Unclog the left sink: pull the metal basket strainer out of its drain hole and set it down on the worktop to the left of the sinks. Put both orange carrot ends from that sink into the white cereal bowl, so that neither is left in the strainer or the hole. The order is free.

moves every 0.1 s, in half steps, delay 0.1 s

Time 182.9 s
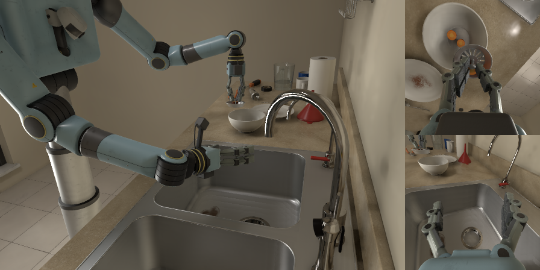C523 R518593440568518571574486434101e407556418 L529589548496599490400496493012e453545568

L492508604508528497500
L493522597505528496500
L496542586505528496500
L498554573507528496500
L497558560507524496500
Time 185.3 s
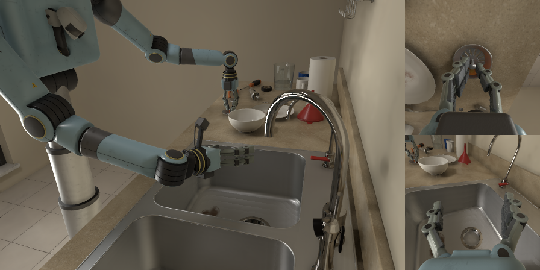C523 R518593440568518571574486434101e407556418 L527614588500600500407500536012e449541580

hold
L500500500500500500520
hold
hold
hold
hold
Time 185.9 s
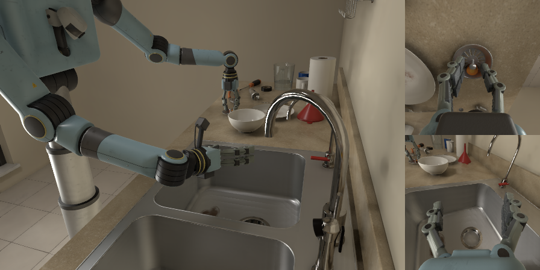C523 R518593440568518571574486434101e407556418 L527614588500600500407500536032e449541580

L498500501506502498500
L498502501511502494500
L498500501516504492500
L501496502522506490500
L501494502522506490500
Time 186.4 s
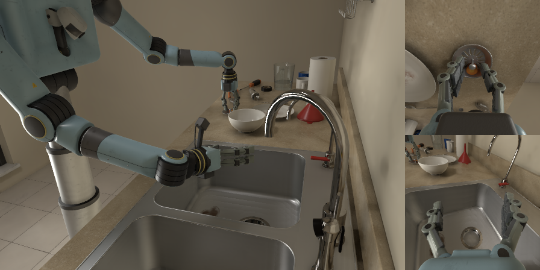C523 R518593440568518571574486434101e407556418 L527614588503600507407500538033e447542581

L501494502520504491500
L501494502518504492500
L498496501515504495500
L500498500509502497500
L500498500
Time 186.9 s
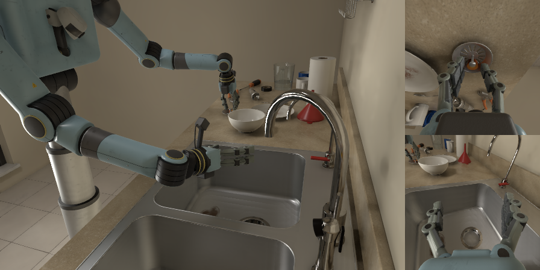C523 R518593440568518571574486434101e407556418 L527613589512596525409500542033e442546580

hold
hold
L499504503500498500500
L499508503500494500500
L500512500500494500500
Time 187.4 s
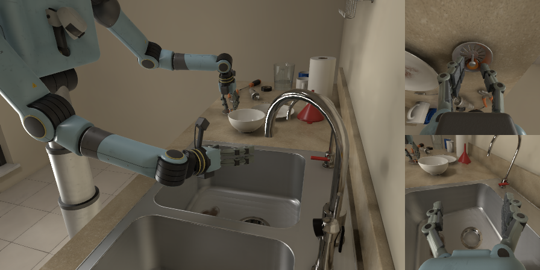C523 R518593440568518571574486434101e407556418 L527613589512596527409500541032e442547579

L500512500500496500500
L500510500
L498508501
L498504501
hold
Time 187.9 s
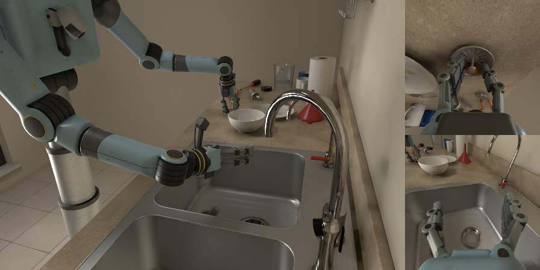C523 R518593440568518571574486434101e407556418 L527616589511596527408500538033e442547578

hold
hold
L500500500500500500490
L500500500500500500490
L500500500500500500490
L500500500500500500489
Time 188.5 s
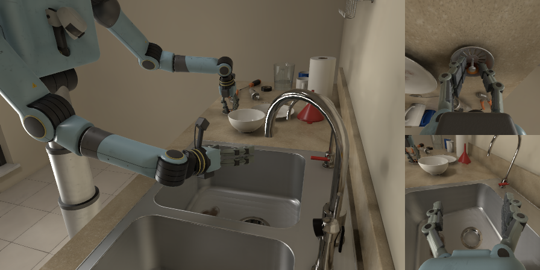C523 R518593440568518571574486434101e407556418 L527616589511596527408500538025e442547578

hold
hold
hold
hold
L500498500508500497500
L500496500516500492500
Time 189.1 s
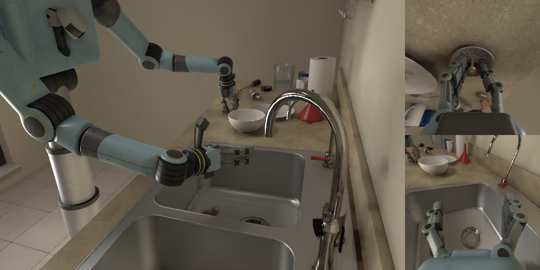C523 R518593440568518571574486434101e407556418 L527616589511596527408500538024e442547577

L500496500522500490500
L501494502522500490500
L500494506517500494500
L503492508509500497500
L503484508
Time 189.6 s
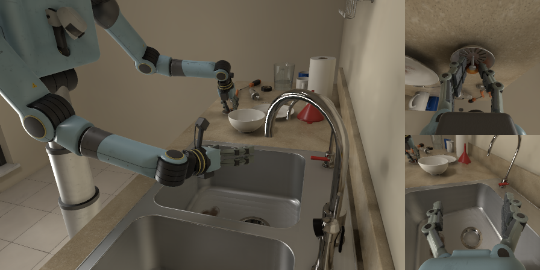C523 R518593440568518571574486434101e407556418 L528615590518589543408500538024e439551574

L503476508498500501500
L501464504491500503500
L502452495483498506500
L507442470479498507500
L514438442477498508500
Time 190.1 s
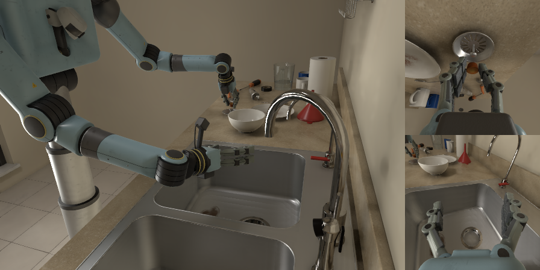C523 R518593440568518571574486434101e407556418 L528607591516591538408501538024e440548579

L519444421479496507500
L524452409481496507500
L526466404483496506500
L527476402482496504500
L527490400482496504500
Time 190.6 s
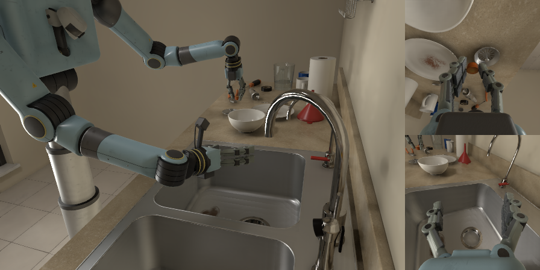C523 R518593440568518571574486434101e407556418 L534594570510597521406502535024e450546571

L526500402482496504500
L521508414484496503500
L518514428488496502500
L514518449490498501500
L509518465
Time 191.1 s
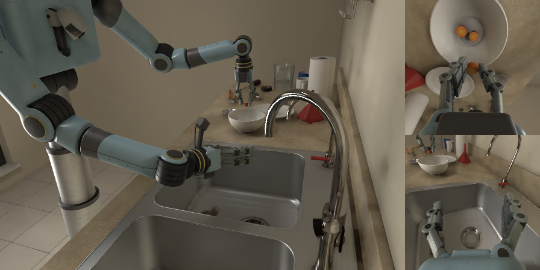C523 R518593440568518571574486434101e407556418 L540595546505600508405503531024e459546554

L503512484496500499500
L501504496
hold
L498498501
L498502501
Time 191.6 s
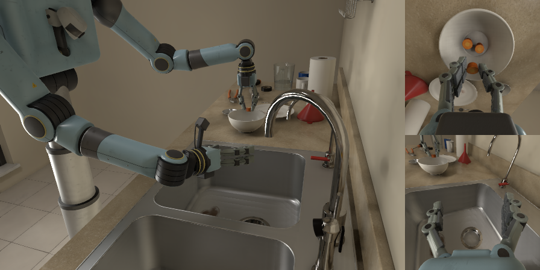C523 R518593440568518571574486434101e407556418 L542597541505600504405504531024e460546551

L498522501
L498544501
L500550500
L500544500
L500534500
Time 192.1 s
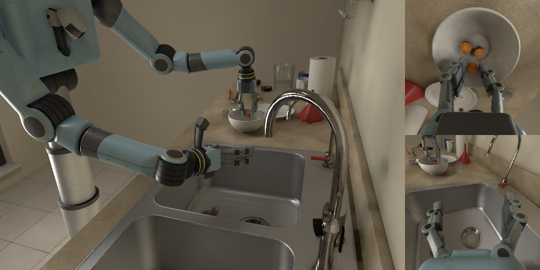C523 R518593440568518571574486434101e407556418 L541605541505600504405503531024e460546550

L498524501
L498512501
hold
hold
hold
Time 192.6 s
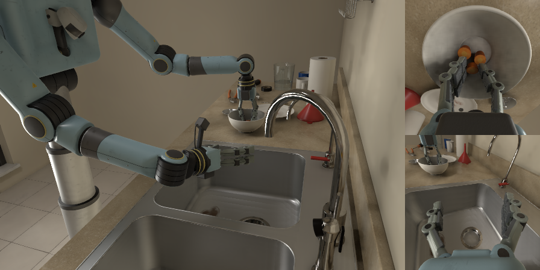C523 R518593440568518571574486434101e407556418 L541611541505600504405504531024e459547549

L500500500500500500510
L500500500500500500509
hold
L498500501
L498486501
L498462501
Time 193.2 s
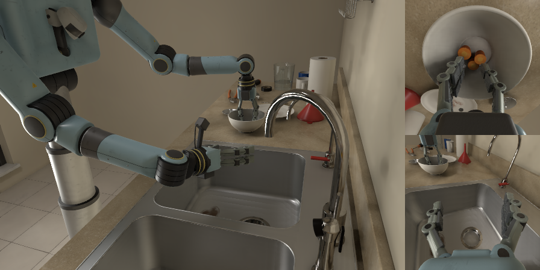C523 R518593440568518571574486434101e407556418 L542611541505600504405504531033e459547548

L494434502
L487416505
L477412508
L472418512500500500500
L470436510
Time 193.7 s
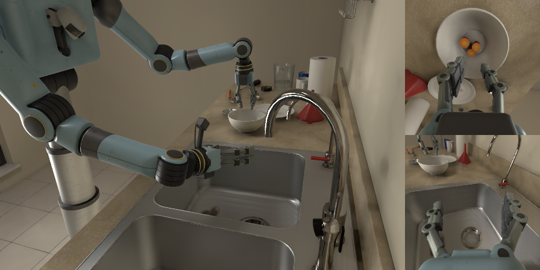C523 R518593440568518571574486434101e407556418 L539594542506600504405504531033e458547554

L472452510
L479470507
L491486503
hold
L500500500501500502500
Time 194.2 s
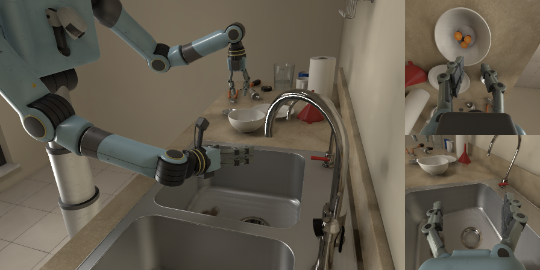C523 R518593440568518571574486434101e407556418 L533582544506600504405505531033e455547561

hold
hold
hold
hold
hold
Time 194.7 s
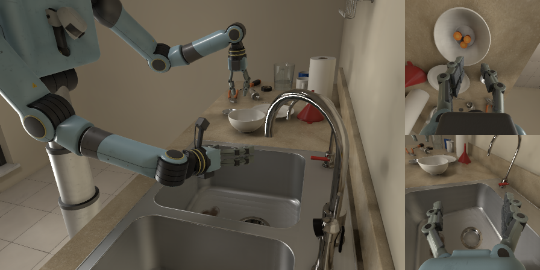C523 R518593440568518571574486434101e407556418 L533582544505600504405504531033e455547560

hold
hold
hold
hold
hold
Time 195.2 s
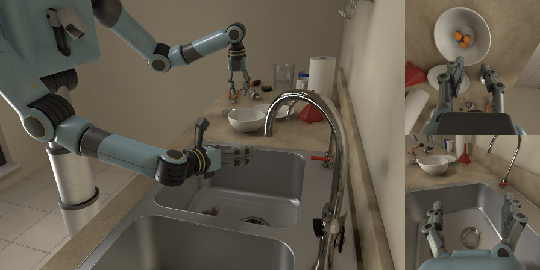C523 R518593440568518571574486434101e407556418 L533582544505600504405504531033e455547560

done
